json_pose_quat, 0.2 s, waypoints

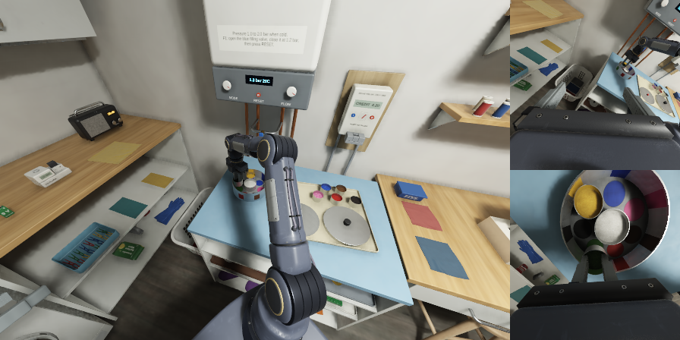R 573 -411 865, 0 0 -100, -99 -10 0, 24. L 396 231 1088, 58 -70 -41, -61 -71 35, 110. Base. Head -41 41. Camera 36 -56 1488, 56 -50 -66, -66 -75 0
{"right": {"position": [0.573, -0.411, 0.865], "rotation": [0.001, 0.743, -0.670, 0.001], "gripper": 0.024}, "left": {"position": [0.396, 0.231, 1.088], "rotation": [0.323, 0.817, -0.199, 0.435], "gripper": 0.110}, "base": [0.000, 0.000, 0.000], "head": [-0.720, 0.721]}

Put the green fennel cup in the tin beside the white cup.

{"right": {"position": [0.573, -0.411, 0.853], "rotation": [0.000, 0.743, -0.670, 0.001], "gripper": 0.028}, "head": [-0.719, 0.721]}
